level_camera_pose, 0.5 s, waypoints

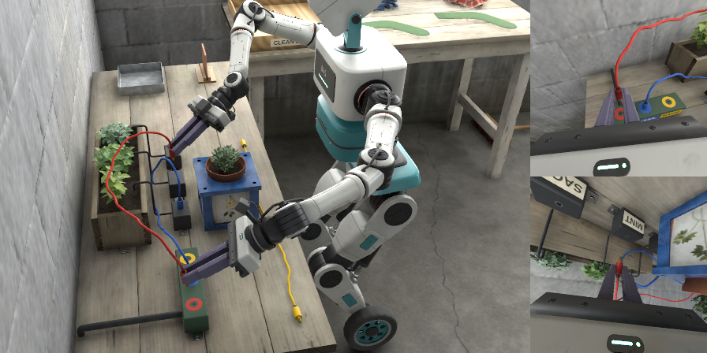R -251 942 1427, -67 48 -57, 65 1 -76, 15. L -159 944 934, -84 54 -7, -8 0 100, 15. Base. Camera 1084, 0 59 81, 100 -1 0
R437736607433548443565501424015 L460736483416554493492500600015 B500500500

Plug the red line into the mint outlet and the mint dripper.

R439746604431542442564500423000 L464746482410542493492500600000
